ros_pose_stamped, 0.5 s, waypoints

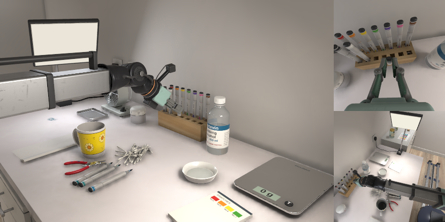R 941 109 107, 79 0 -61, -8 -99 -10, 14. Camera 280 -613 422, 62 72 -32, 76 -65 -1
pose: {position: {x: 0.9409, y: 0.1093, z: 0.1066}, orientation: {x: -0.897, y: 0.055, z: -0.438, w: 0.027}}
gripper: {position: 0.0138}

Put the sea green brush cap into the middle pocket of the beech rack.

pose: {position: {x: 0.9698, y: 0.1305, z: 0.0981}, orientation: {x: -0.888, y: -0.014, z: -0.460, w: 0.006}}
gripper: {position: 0.0101}
